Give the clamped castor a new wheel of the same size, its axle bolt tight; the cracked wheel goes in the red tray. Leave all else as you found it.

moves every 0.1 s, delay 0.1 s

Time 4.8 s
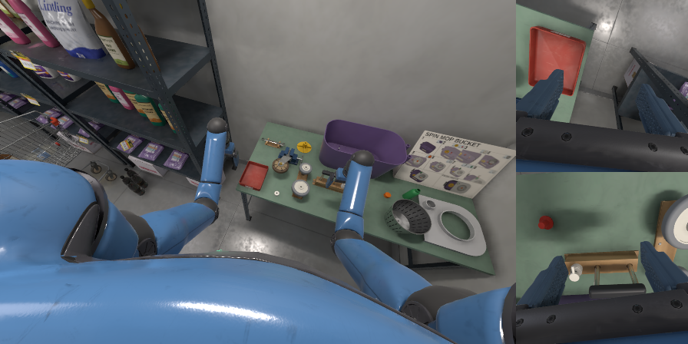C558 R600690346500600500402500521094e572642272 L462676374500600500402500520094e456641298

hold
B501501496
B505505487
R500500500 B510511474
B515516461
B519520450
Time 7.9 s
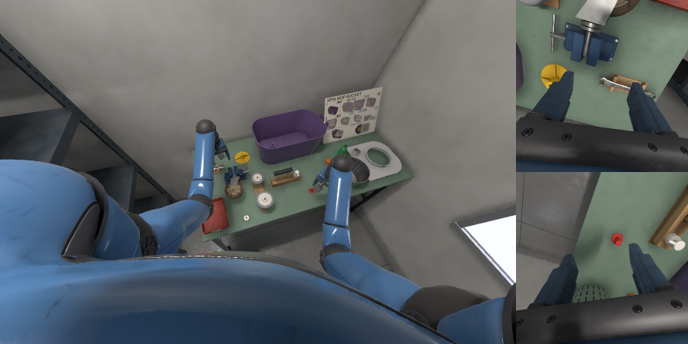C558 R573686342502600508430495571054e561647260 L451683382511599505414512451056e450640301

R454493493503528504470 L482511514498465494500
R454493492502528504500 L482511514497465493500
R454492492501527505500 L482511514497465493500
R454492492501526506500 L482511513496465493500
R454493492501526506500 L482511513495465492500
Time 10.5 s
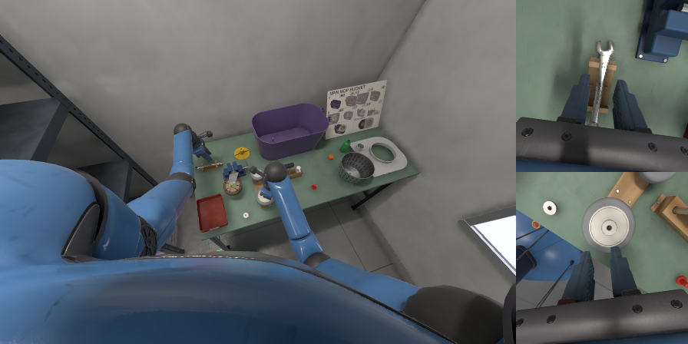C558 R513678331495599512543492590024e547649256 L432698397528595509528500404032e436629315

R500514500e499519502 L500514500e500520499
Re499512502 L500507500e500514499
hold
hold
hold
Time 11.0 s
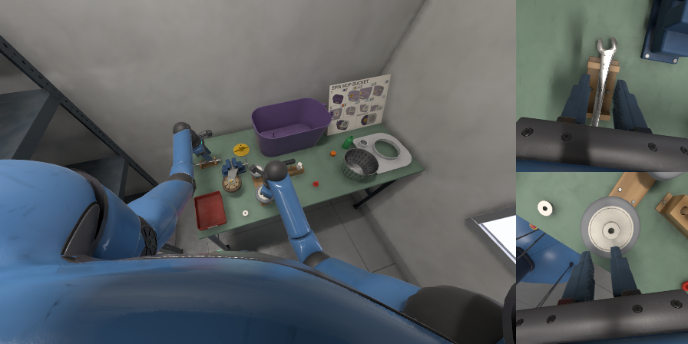C558 R513676331495599512543492590024e547648257 L432696396528595509528500404032e436628315

hold
L500513499
L500525499
L499526499
L499520499
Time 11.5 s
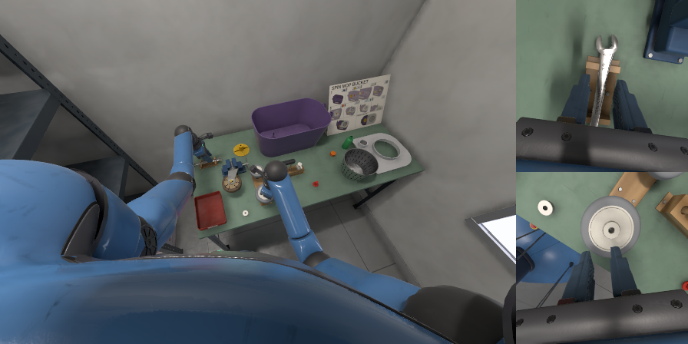C558 R513676331495599512543492590024e547648257 L432703396529595508528500404032e436627317

L500511499
hold
L500500500
L500500500500500500468
hold
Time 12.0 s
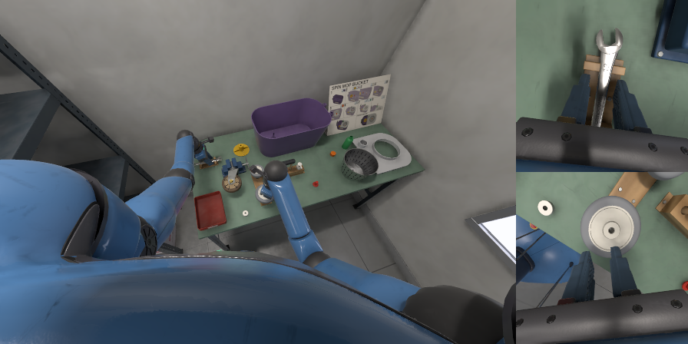C558 R513676331495599512543492590024e547648257 L432707396528595509528500404032e435626318

hold
hold
hold
hold
hold
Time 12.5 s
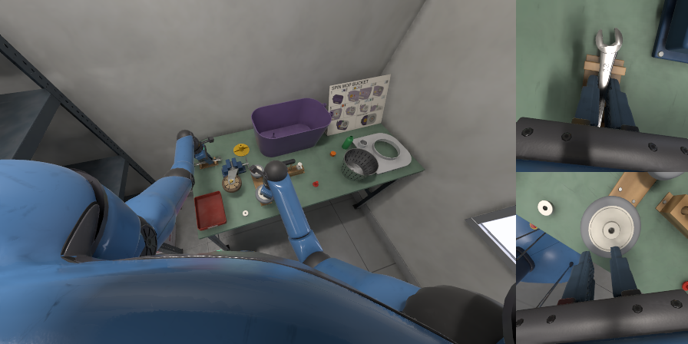C558 R513676331495599512543492590024e547648257 L432707396529595509528500404013e435626318

hold
L499487498
L498473495
L495466488500499500500
L493463481
L496464473499498500500
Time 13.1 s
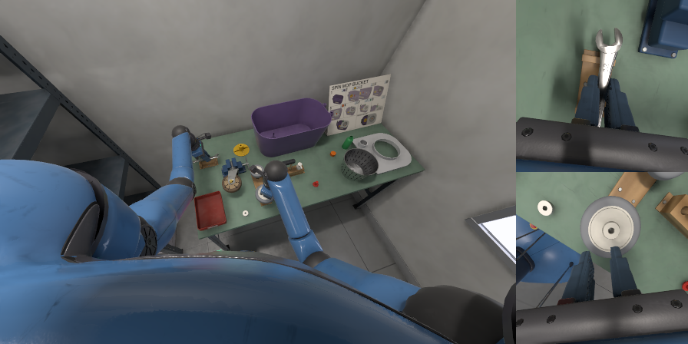C558 R513676331495599512543492590024e547648257 L430693391528595509529501404013e436633309

L501469466499497500500
L510480460500495500500
L519489457500494500500
L525497456499493499500
L526502457499493499500
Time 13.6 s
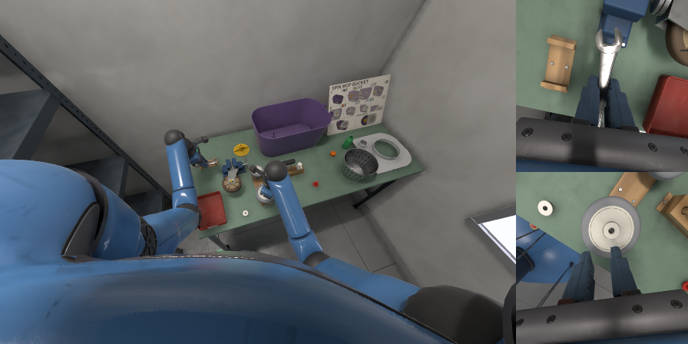C558 R513676331495599512543492590024e547648257 L437683370527596512539501408013e443645288

L526504458499493500500
L526503459499493500500
L523503462500494499500
L521502467500495499500
L517502473500496500500
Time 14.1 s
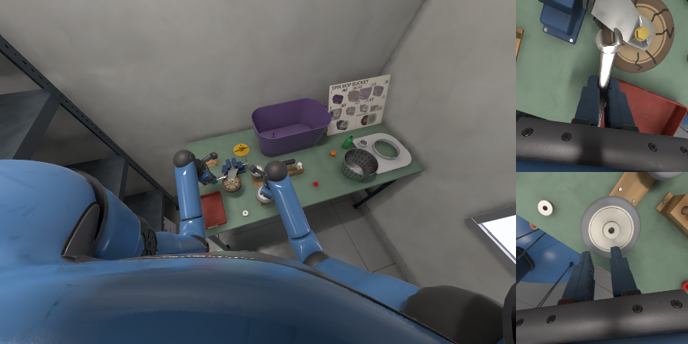C558 R513676331495599512543492590024e547648257 L450685348526595515550500413013e450651264

L513502480500497500500
L507501489
hold
hold
L500500500
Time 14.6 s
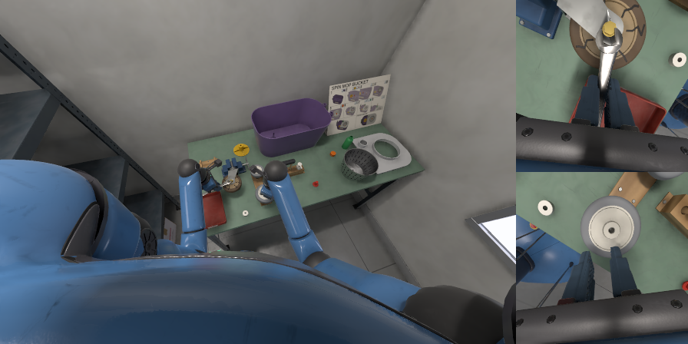C558 R513676331495599512543492590024e547648257 L454686343525595516552500415013e452651258

hold
hold
L501499499
hold
hold
hold
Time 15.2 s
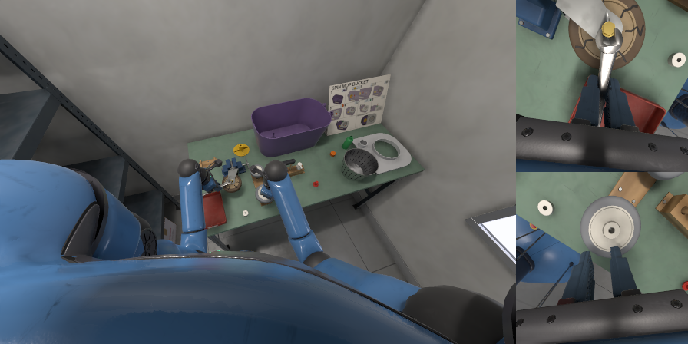C558 R513676331495599512543492590024e547648257 L454685343525595516552500415013e452651257

L500500499
L500501497
L499502496
L499504498
L500504500
L502502502
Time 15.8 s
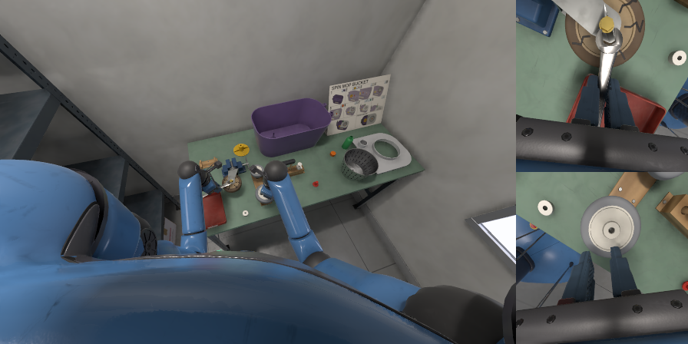C558 R513676331495599512543492590024e547648257 L454687342525595516552500415013e452651256

L503500503
L503499503
L503500503
L503500503
L503499503
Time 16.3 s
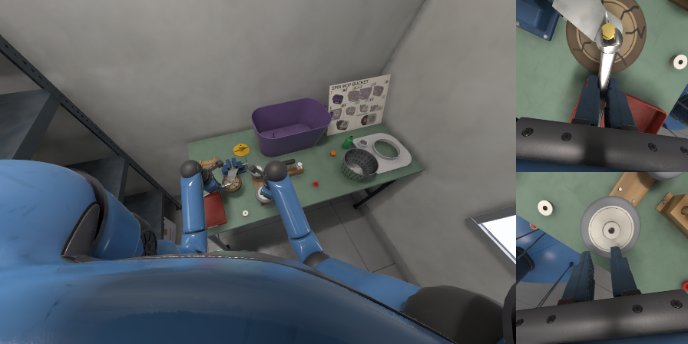C558 R513676331495599512543492590024e547648257 L455687343525595516552500415013e452651257

L503499502
L503500502
hold
hold
L501499499500499500500
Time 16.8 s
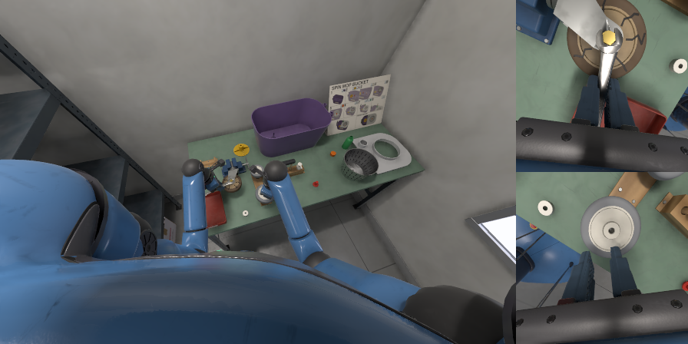C558 R513676331495599512543492590024e547648257 L456688344525596516553500415013e452651258

L502499497500494500500
L504499495500487500500
L506499493499483499500
L508499492499482499500
L509499492500481499500
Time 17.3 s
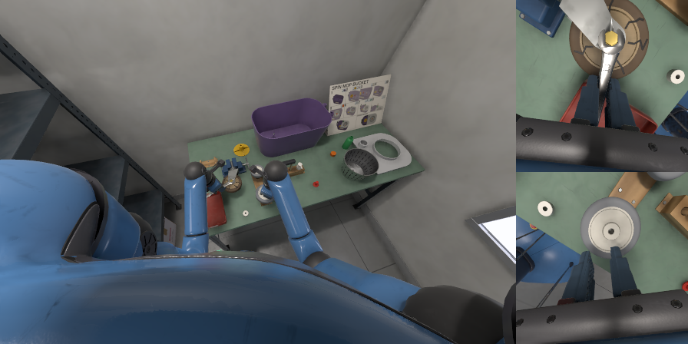C558 R513676331495599512543492590024e548648256 L458687342521596521568501427015e453651253

L509499492499481499500
L510499492499481499500
L509499494500482499500
L509499495500483499500
L508499496500484499500
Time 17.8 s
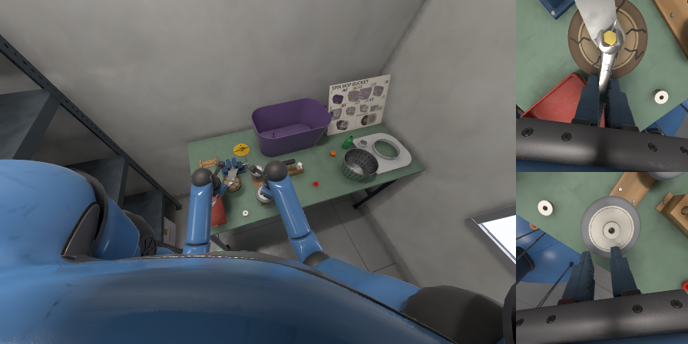C558 R513676331495599512543492590024e547648257 L462687340513596526588501453013e452651247

L505499498500490499500
L502499499
hold
hold
L500499500500502500500
L499500500
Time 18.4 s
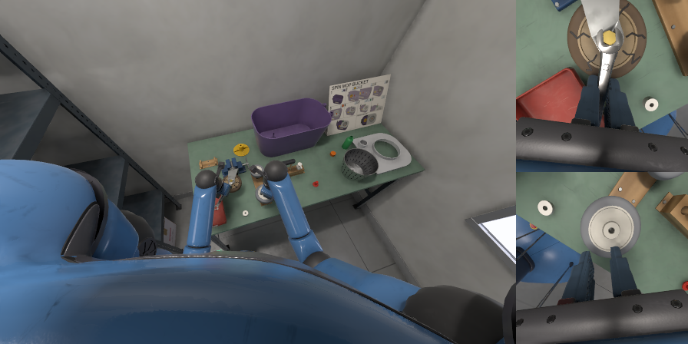C558 R513676331495599512543492590024e547648257 L463687339511596527592500461013e451651246

L499500498500502500500
L499500496500502500500
L499499495
L499499494500501500500
L499500493
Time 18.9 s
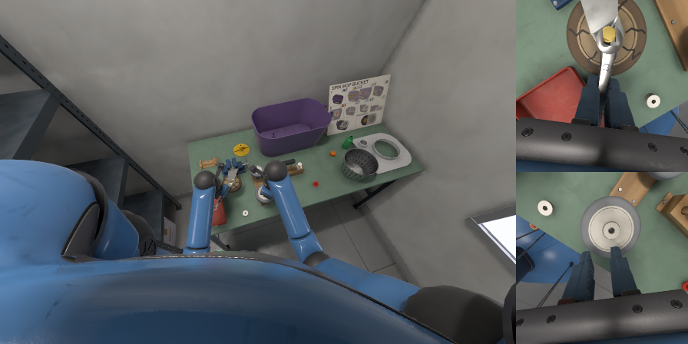C558 R513676331495599512543492590024e547648257 L463687337512596527591500458013e451650244

L498499494500501500500
L495495499500504500500
L491492505500506500500
R500500500 L486493516500509500500
L481497527500512500500
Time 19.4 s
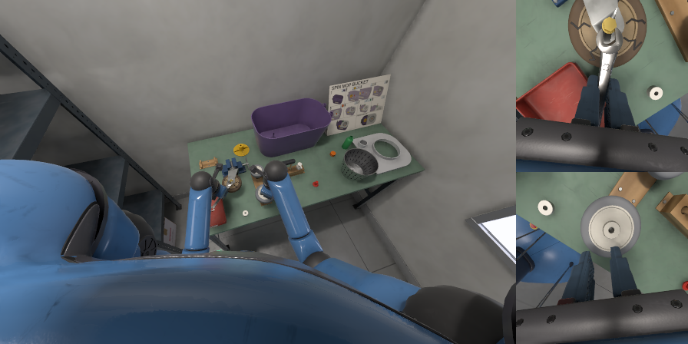C558 R513676331495599512543492590024e547648257 L459685338514596526587500451013e452651247

L478498534500515500500
L476497538500516500500
L475497539500517501500
R497500501 L475497539500518501500
R484501508500502501500 L475497538500518500500
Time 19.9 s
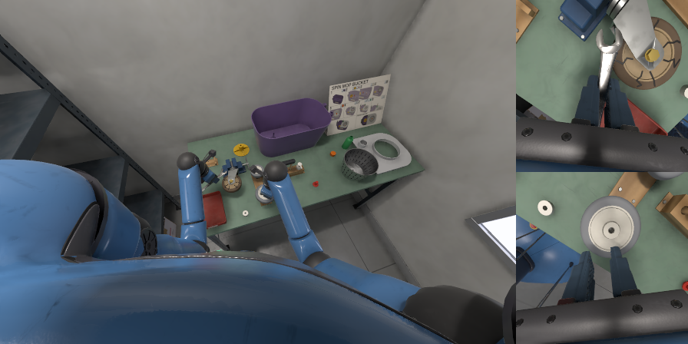C558 R513676331495599512544492590024e547648257 L446684357521596520569500427013e448650273

R469501515500503502500 L474497539500517500500
R458502520500504502500 L474498540501517500500
R454502523500506502500 L476501540501517500500
R452502524499507502500 L480510541501516500500
R453501523498507501500 L486518540500513501500
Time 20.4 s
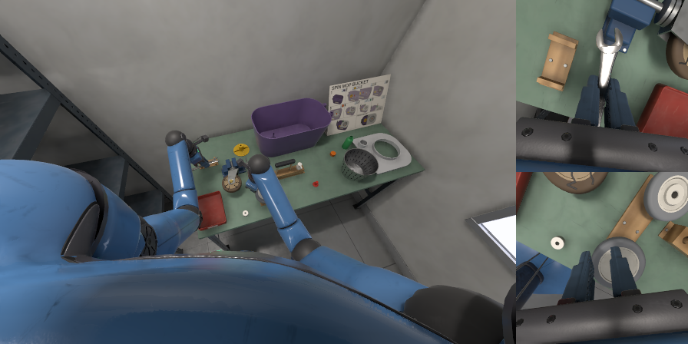C558 R493678341493599512551493586024e535641270 L433685379527595512541500409013e439640299

R454501522497507500500 L496527534500509501500
R456503521495507498500 L504533527501505501500
R465508516494506497500 L505533518501502500500
R476512511495505497500 L504529511501501500500
R487516505496503498500 L503524506
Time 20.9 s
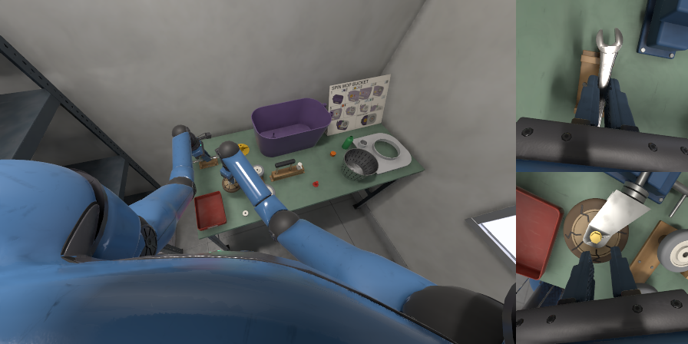C558 R470681351498600504561499579024e518624286 L431700395529595508529499404013e436628315

R495516501497501498500 L502518502501500501518
R500510500 L502509500
hold
hold
hold
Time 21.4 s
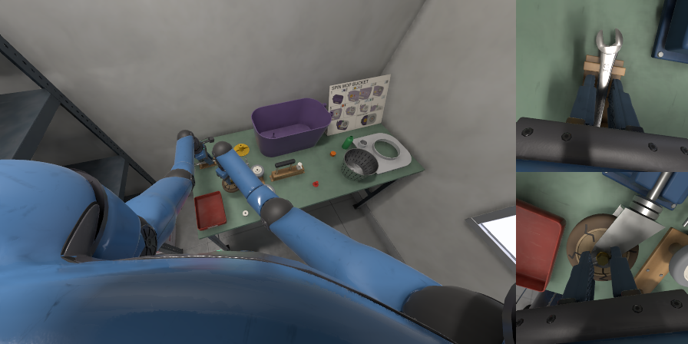C558 R468686352500600500562500578024e516620289 L432707396528596509528501404031e436626317

R500500500
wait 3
R500500500
R500500500500500500476
R500500500
hold
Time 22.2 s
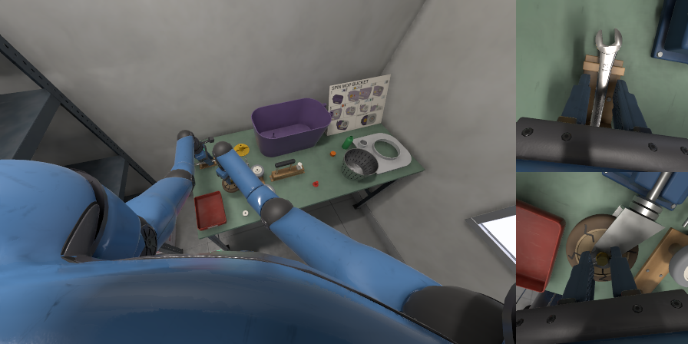C558 R468686353500600500562500578022e516620289 L432707396528596509528501404031e436626317

hold
hold
hold
R501500500500497500500 L500498500
R501500500500481500500 L500488500
R501500500500464500500 L500479500501500500516
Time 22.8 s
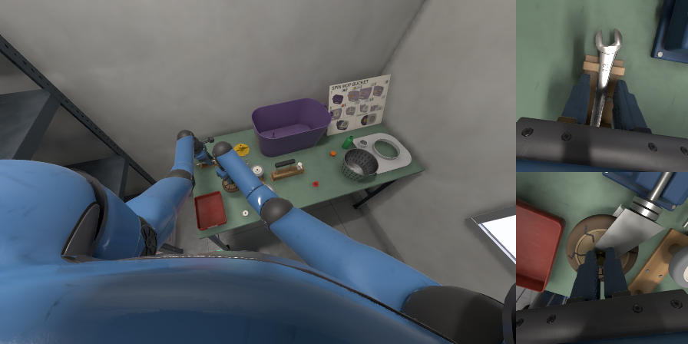C558 R468686353500600500558500582012e516620289 L432706396528596509528500404031e436627316

R501500500500456500500 L499481499504499500500
R501500500500455500500 L498488496507499500500
R501500500500455500500 L498495494510499500500
R501500501500455500500 L498500493514498500500
R501500501500456500500 L497502493516497500500
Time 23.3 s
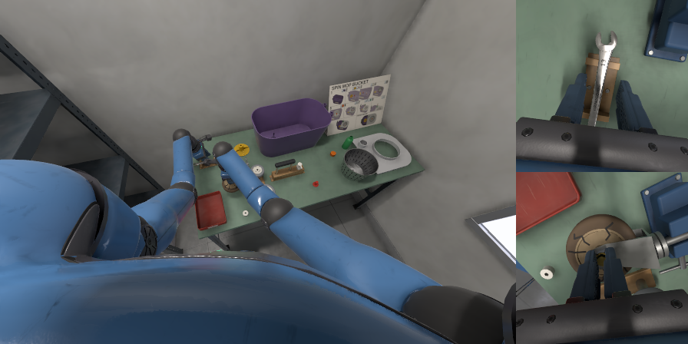C558 R468686352500600500478500598012e516620289 L431699394527594522530513406047e438638303

R501500501500456500500 L496501492517497500500
R501500502500455500500 L497501491518497499500
R501500502500455500500 L498501490519497499500
R500500502501455500500 L498500489518497500500
R500500502501455500500 L498500488518497500500
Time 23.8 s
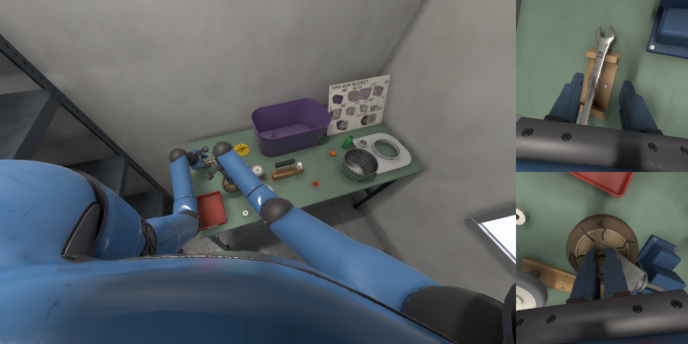C558 R468686352500600499412500548012e516620289 L430699389526580554535544417047e443648281

R500500503501455500500 L499499488518497501500
R500500503501455500500 L499498488517496502500
R499500503501455500500 L500496488517494503500
R499500503500455501500 L501495488517493504500
R499500503500455501500 L501494488516492505500
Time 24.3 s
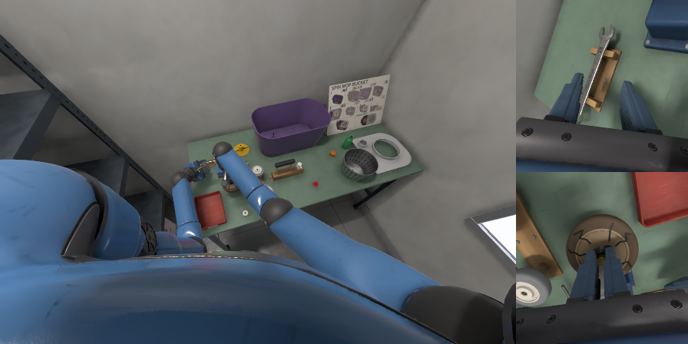C558 R468686352501600499407500464012e516620290 L429697382517559579539569440047e450651261

R499500503501455501500 L501494488515491505500
R498500502501455501500 L502494486514490506500
R498500502501455500500 L503493484513490507500
R498500502501455501500 L505491482513490508500
R498500502501455501500 L508490479513490509500
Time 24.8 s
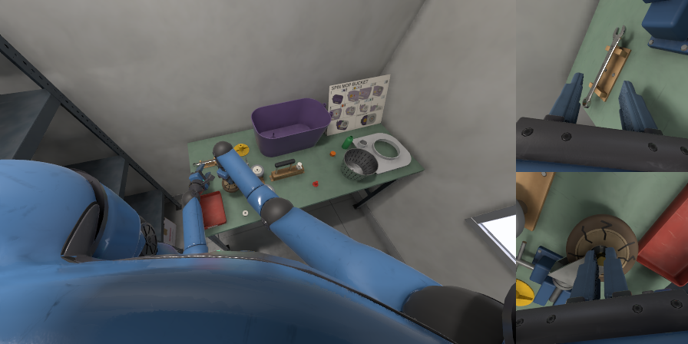C558 R468686352501600499466500406012e516620289 L430694374496536593538587468047e455650244

R498500502501455501500 L512490474512491510500
R497500501501455501500 L517489469513493511500
R497500501500455500500 L523489464512496511500
R497500501500455500500 L529489460510499511500
R498500500500455501500 L530492458507501510500
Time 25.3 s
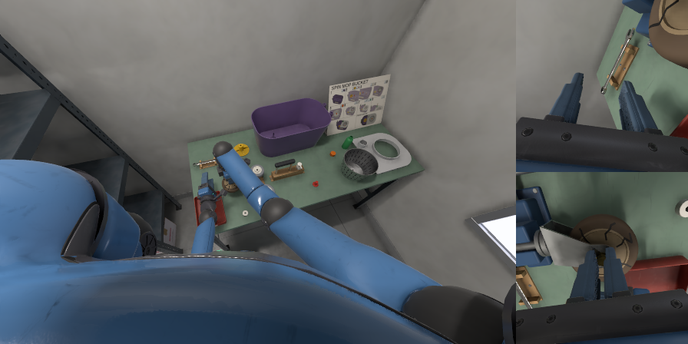C558 R468686353501600499549499413012e515620290 L440688356479512597522597493047e449646225

R498500500500455501500 L531494460504503509500
R498500500500458501500 L532496468501504508500
R498500500500461501500 L534499475498504506500
R498500499500461501500 L536505483498504504500
R498500499500459501500 L538511489498503503500
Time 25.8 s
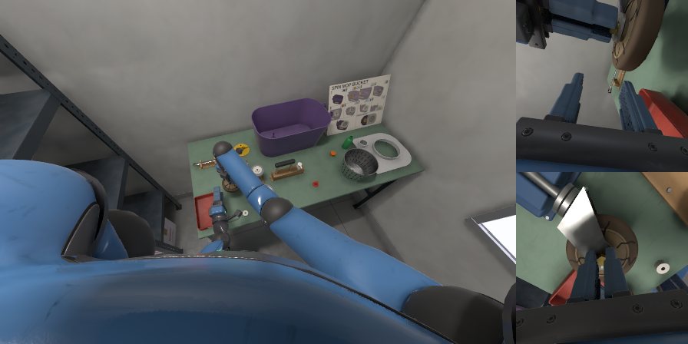C558 R468686353500600500597500476012e516620289 L458686338483506598507600495047e427642225

R499500499500457500500 L535513494501502504500
R499500499500456500500 L528513498505501504500
R499500499500466501510 L518508500506501503500
R499500499500483500500 L508503501
hold
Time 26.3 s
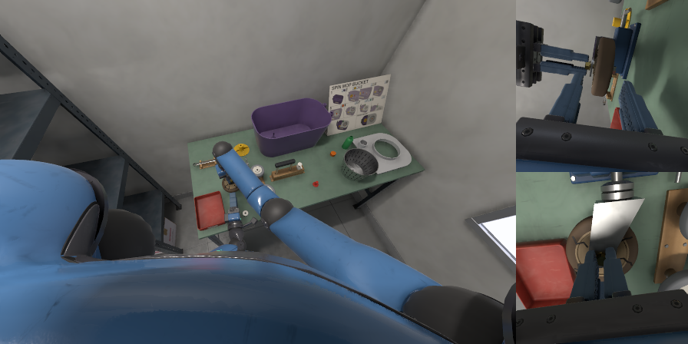C558 R468686353500600500590500545012e516620289 L472692335486500599500600500047e427646239

hold
hold
hold
hold
hold
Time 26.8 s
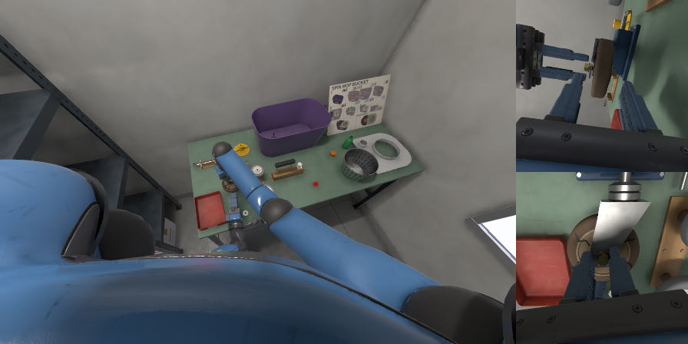C558 R468686353500600500589500546022e516620289 L472692336486500599500600500047e428646239

hold
R500499500500521500500
R500499500500542501500
R501500500500549501500
R501500500500550500500
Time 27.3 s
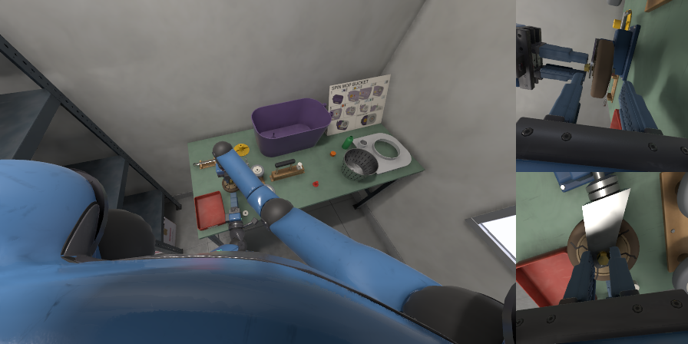C558 R468686353500600500600500497022e516621289 L472692336486500599500600500047e428646239

R500500500500550500500
R499500500500549500500
R500500500500549500500
R500499500500550500500
R500500500499550500500
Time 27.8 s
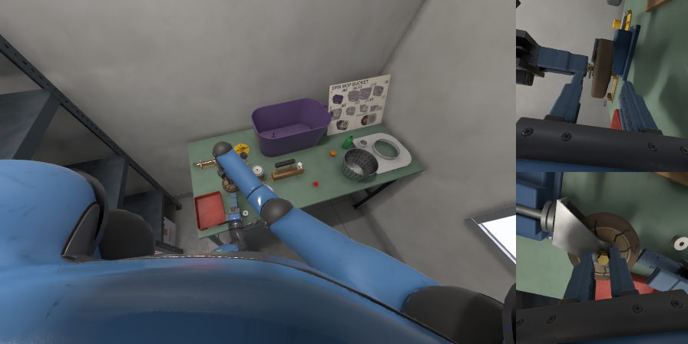C558 R468686353500600500555500417022e516620289 L472692336486500599500600500047e428646239

R500500500500550500500
R500499500500550500500
R500500499500550500500
R500500500500549500500
R500500499500549500500
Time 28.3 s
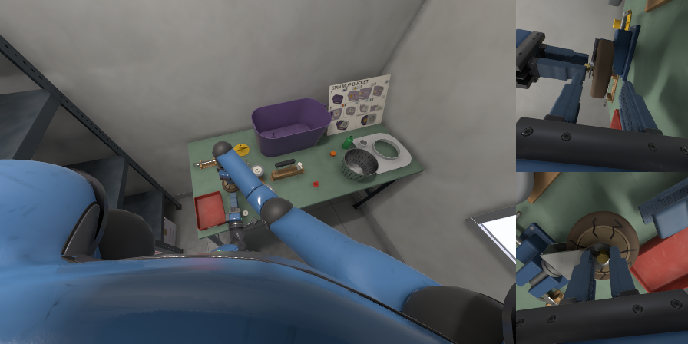C558 R468686353500600500464500407022e516620289 L472692336486500599500600500047e428646239

R501499500500550500500
R501500500500550500500
R500500500500549500500
R500500500500549500500
R500499500500550500500
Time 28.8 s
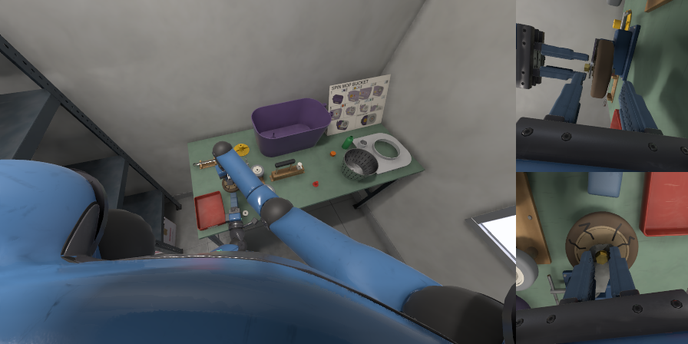C558 R468686353500600500403500475022e516620289 L472692336486500599500600500047e427646239

R500499500500550501500
R500500500500549501500
R500500499500546500500
R500500500500529500500
R500500500
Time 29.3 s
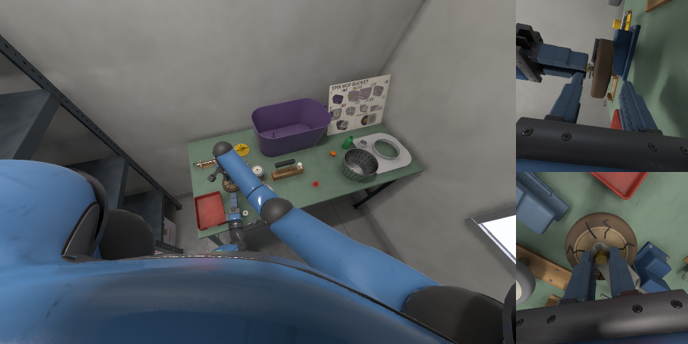C558 R468686353500600500415500553022e516620289 L472692336486500599500600500047e427646239

R500499500500501500500
R500499500500500500478
R500500500
hold
hold
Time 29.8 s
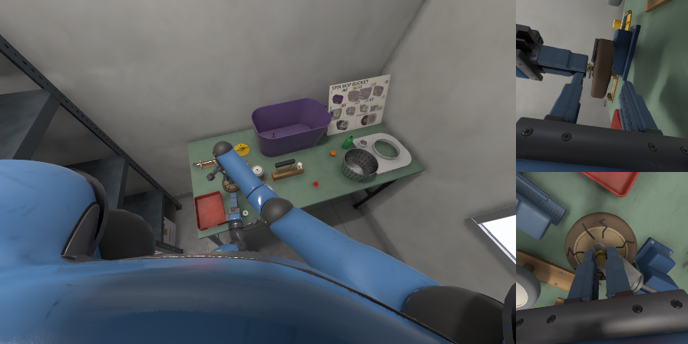C558 R468686353500600500416500555012e516620289 L472692336486500599500600500047e427646239

hold
L500500500
R499500500500496500500
R499500500500476500500
R499500500500456500500
R499500500500447500500
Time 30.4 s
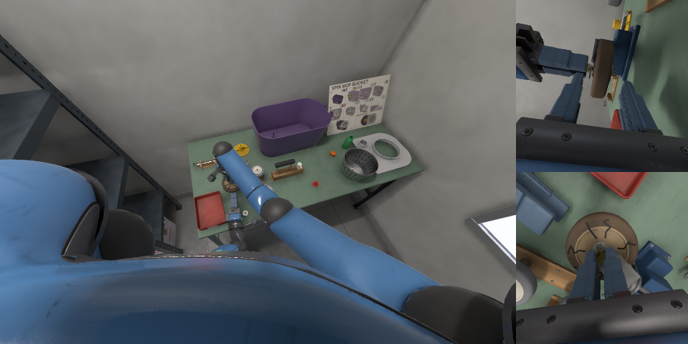C558 R468686353500600500405500532012e516620289 L472692336486500599500600500047e427646239

R499500500500445500500
R499500500500445500500
R499500500500444500500
R499500500500444500500
R500500500500445500500
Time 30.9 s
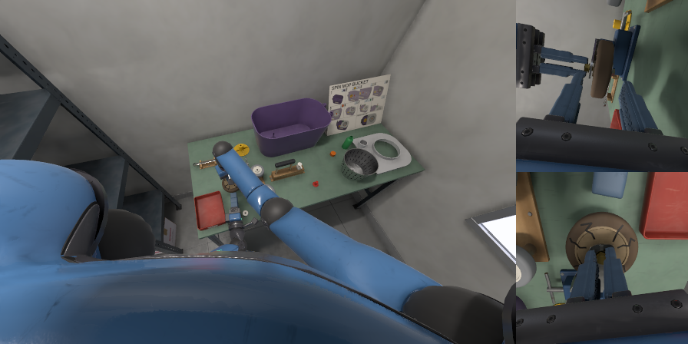C558 R468686353500600500424500435012e516620289 L472692336486500599500600500047e427646239

R500500500500445500500
R500500501500444500500
R500500501500445500500
R500500501500446500500
R500500501500446500500
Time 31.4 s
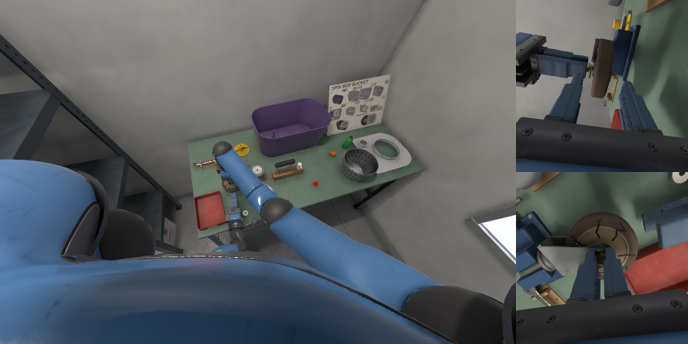C558 R468686353500600500519500402012e516620289 L472692336486500599500600500047e427646240

R500500501500445500500
R500500501500445500500
R500500501500445501500
R500500501500446501500
R499500502500449500510
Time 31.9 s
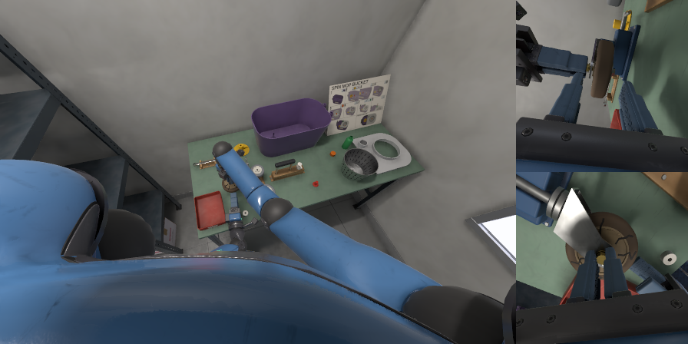C558 R468686352500600500595500468012e516620289 L472692336486500599500600500047e427646240

R499500502501468500500
hold
hold
R500500500
R501499499500500500500
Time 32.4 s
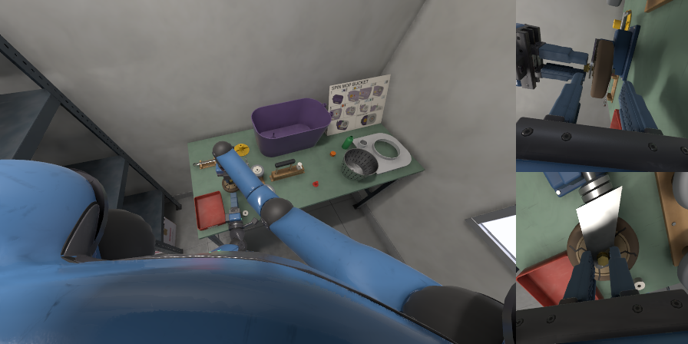C558 R468686353500600500600500505022e516620289 L472692336486500599500600500047e428646239

hold
R500500500
hold
hold
R500499500500521500500
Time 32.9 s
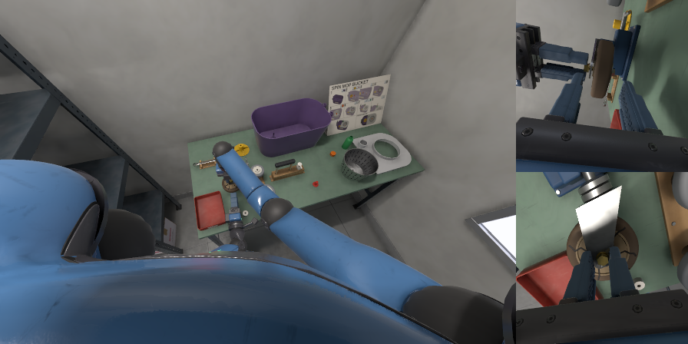C558 R468686353500600500600500506022e516620289 L472692336486500599500600500047e427646239

R500499500500542500500
R500500500500549500500
R500500500500550500500
R500500500500550500500
R500500499500550500500
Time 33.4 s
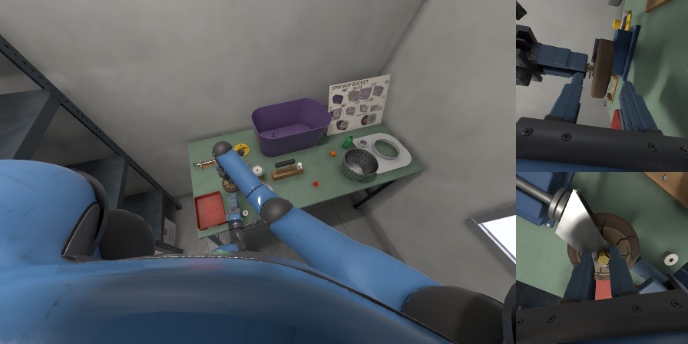C558 R468686353500600500574500433022e516620289 L472692336486500599500600500047e427646239

R500500499500550500500
R500500500500549500500
R500499500500549500500
R501499500500550500500
R501500500500550500500
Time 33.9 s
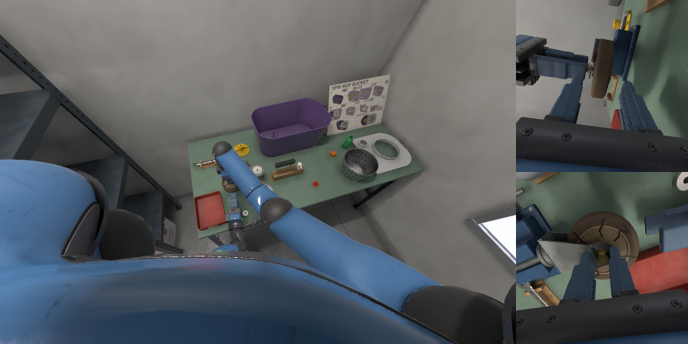C558 R468686353500600500488500401022e516620289 L472692336486500599500600500047e427646239

R500500500500550500500
R500500500500549500500
R500500500500549500500
R500500500500550500500
R500499500500550500500
